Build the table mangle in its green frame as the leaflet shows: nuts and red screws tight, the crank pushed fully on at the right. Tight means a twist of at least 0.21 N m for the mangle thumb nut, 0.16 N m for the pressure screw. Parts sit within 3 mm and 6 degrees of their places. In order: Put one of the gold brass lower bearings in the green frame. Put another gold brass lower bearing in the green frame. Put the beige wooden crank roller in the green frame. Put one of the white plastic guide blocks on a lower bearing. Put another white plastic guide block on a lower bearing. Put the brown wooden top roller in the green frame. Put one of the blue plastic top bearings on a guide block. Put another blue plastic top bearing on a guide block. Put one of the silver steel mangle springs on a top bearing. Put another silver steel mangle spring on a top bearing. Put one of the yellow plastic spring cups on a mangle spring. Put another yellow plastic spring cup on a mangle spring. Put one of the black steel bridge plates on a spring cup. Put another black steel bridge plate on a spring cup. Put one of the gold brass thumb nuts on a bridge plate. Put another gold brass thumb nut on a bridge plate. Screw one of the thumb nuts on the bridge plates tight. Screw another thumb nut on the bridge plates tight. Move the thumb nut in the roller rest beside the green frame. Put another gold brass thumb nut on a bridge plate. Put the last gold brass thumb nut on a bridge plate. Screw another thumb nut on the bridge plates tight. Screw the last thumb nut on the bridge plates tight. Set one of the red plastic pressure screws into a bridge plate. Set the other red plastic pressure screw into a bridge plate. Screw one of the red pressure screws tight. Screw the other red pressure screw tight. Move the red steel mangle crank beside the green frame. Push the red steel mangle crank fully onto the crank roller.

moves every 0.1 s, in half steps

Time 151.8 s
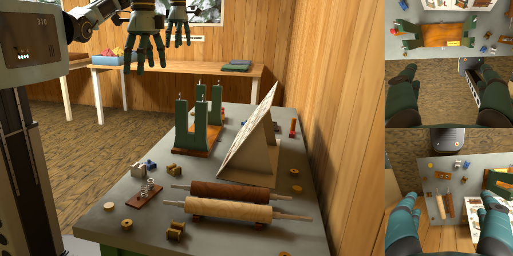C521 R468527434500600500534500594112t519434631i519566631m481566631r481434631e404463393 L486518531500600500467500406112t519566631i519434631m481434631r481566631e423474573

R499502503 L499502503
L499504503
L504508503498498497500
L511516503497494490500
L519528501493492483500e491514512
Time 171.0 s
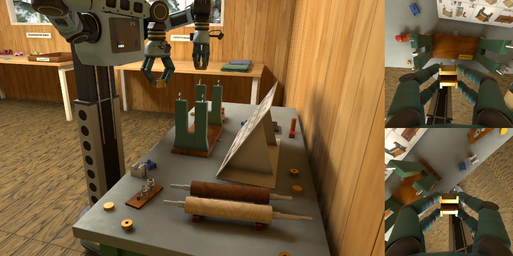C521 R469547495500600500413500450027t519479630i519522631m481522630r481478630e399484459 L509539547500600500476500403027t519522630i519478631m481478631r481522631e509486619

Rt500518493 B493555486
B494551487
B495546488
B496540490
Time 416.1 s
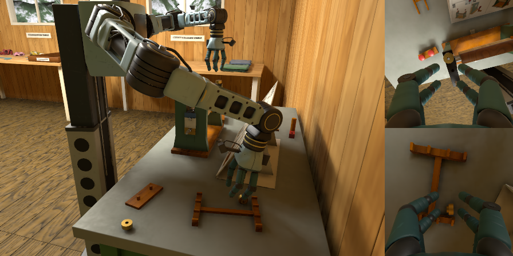C521 R529609415474597499496500600034t519475631i519525631m481525631r481475631e476524396 L526547571500600500445500417032t519524631i519476631m481477631r481524631e476497628

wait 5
R499502498
hold
hold
hold
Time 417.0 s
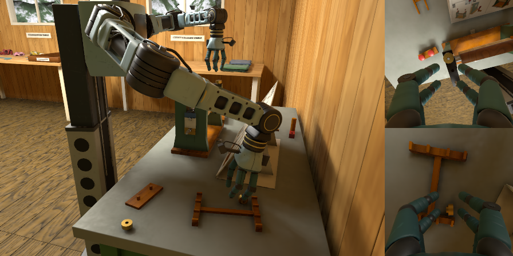C521 R529609415474597499496500600034t519475631i519525631m481525631r481475631e476524396 L526547571500600500445500417032t519524631i519476631m481477631r481524631e476497628

R503508501500498500500
R506516503
R506524503500498500500
R503530501
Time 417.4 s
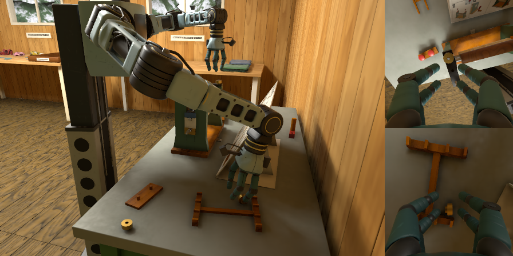C521 R530612416474597499495500600034t519475631i519525631m481525631r481475631e477525398 L526547571500600500445500417032t519524631i519476631m481477631r481524631e476497628

R499530498
R498528497
R498520497
hold
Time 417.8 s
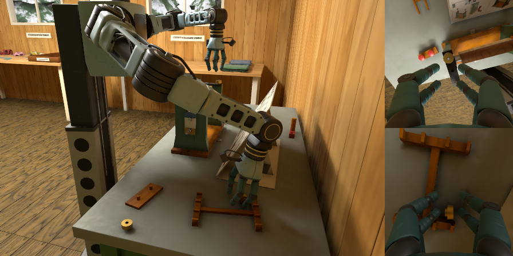C521 R531616416474597499494500600034t519475631i519525631m481525631r481475631e478527399 L526547571500600500445500417032t519524631i519476631m481477631r481524631e476497628

hold
R497502499
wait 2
Rt500511500i500489500m500488500r500512500
hold
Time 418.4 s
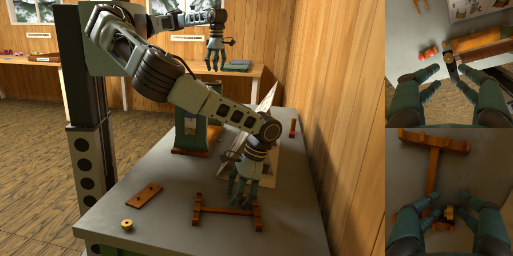C521 R531616416474597499494500600026t519479631i519521631m481521631r481479631e478528399 L526547571500600500445500417032t519524631i519476631m481477631r481524631e476497628

Rt500511500i500489500m500488500r500512500
Rt500501500i500497499m500496499r500503499
Rt500505498i500491497m500491496r500509497
Rt500509496i500486494m500484493r500515493
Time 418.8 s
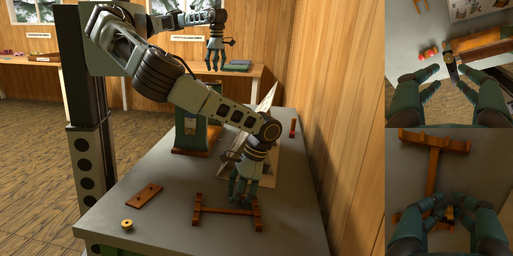C521 R531616416474597499494500600009t519487630i519512630m481513631r481486631e478528399 L526547571500600500445500417032t519524631i519476631m481477631r481524631e476497628

Rt500512495i500483492m500481491r500519491
Rt500508497i500487495
Rt500502499i500496498m500486494r500514494
Rt500495502i500506503m500496499r500503499
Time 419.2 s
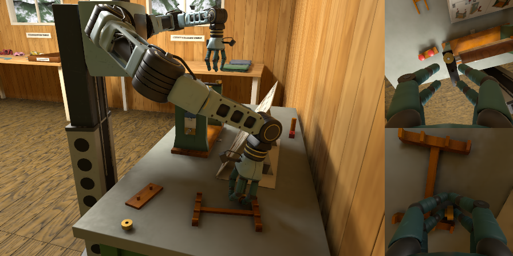C521 R531616416474597499494500600000t519492628i519505627m481512630r481487630e478528399 L526547571500600500445500417032t519524631i519476631m481477631r481524631e476497628

Ri500507503m500497499r500502499
hold
Rt500502499i500497499m500490496r500510496
Rt500508496i500488494m500483492r500517492
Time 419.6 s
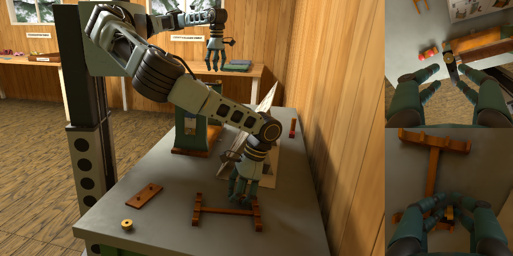C521 R531616416474597499494500600005t519488629i519510629m481513631r481486630e478528399 L526547571500600500445500417032t519524631i519476631m481477631r481524631e476497628

Ri500487494m500482492r500518492
Rt500506498
Rt500502500i500497498m500487494r500513495
Rt500495502i500507502m500497498r500504499
Rt500494502i500508502m500498499r500503499
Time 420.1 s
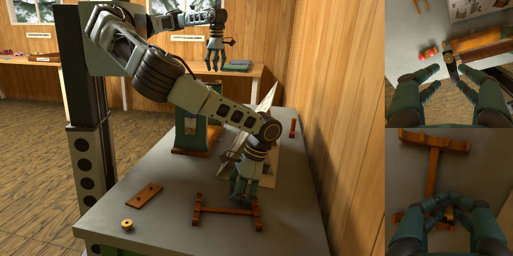C521 R531616416474597499494500600000t519492628i519505627m481512630r481487630e478528399 L526547571500600500445500417032t519524631i519476631m481477631r481524631e476497628

Ri500507502m500497499r500503499
Rt500502499i500497499m500490496r500510496
Rt500509496i500488495m500483492r500517492
Rt500510496i500486494m500482492r500518492
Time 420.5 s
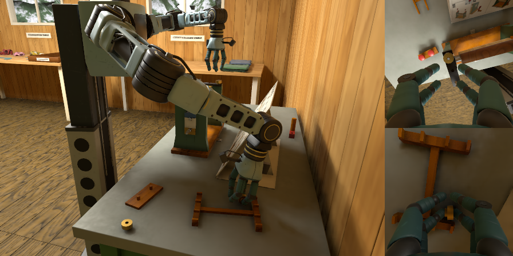C521 R531616416474597499494500600001t519490628i519507628m481513630r481487630e478528399 L526547571500600500445500417032t519524631i519476631m481477631r481524631e476497628

Rt500506498m500482492
Rt500502500i500497499m500486494r500513495
Rt500495502i500507503m500496499r500503499
Rt500494502i500508503m500497499r500502499
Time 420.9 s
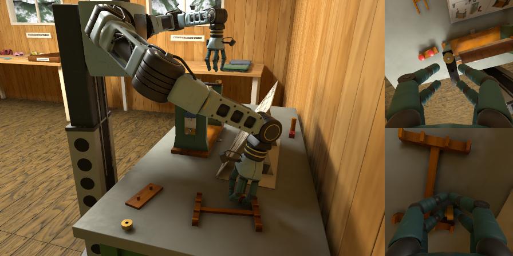C521 R531616416474597499494500600000t519492628i519506627m481513630r481487630e478528399 L526547571500600500445500417032t519524631i519476631m481477631r481524631e476497628

hold
Rt500502499i500497499m500490496r500510496
Rt500509497i500488495m500483493r500517493
Rt500510496i500486494m500482492r500518492
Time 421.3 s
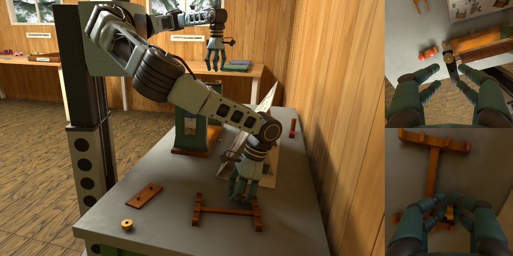C521 R531616416474597499494500600005t519489629i519510629m481513630r481487630e478528399 L526547571500600500445500417032t519524631i519476631m481477631r481524631e476497628

Ri500490495
Rt500502499i500496498m500487494r500513494
Rt500494502i500507502m500496499r500503499
Ri500508502m500497499r500502499
Ri500507502m500497499
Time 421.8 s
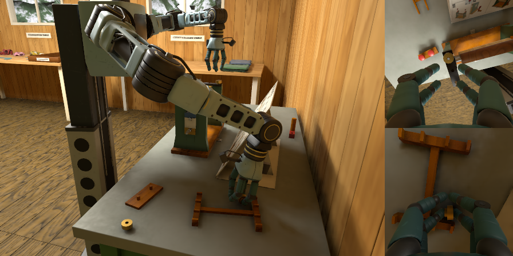C521 R531616416474597499494500600003t519489629i519508628m481513631r481486630e478528399 L526547571500600500445500417032t519524631i519476631m481477631r481524631e476497628

Rt500502499i500497499m500490496r500510496
Rt500509497i500488495m500483492r500517493
Rt500509496i500486494m500482491r500518492
Rm500483492
